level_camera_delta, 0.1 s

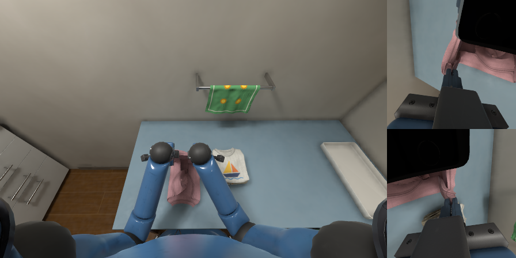R 22 650 352, 0 89 45, -1 -45 89, 7. L -108 650 355, 0 89 45, 0 45 -89, 4. Base. Head 0 52. Camera 801, 0 78 62, 100 0 0

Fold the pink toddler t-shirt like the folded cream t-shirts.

R500503476500500500501 L500504475501500500503 B500500500 E500501
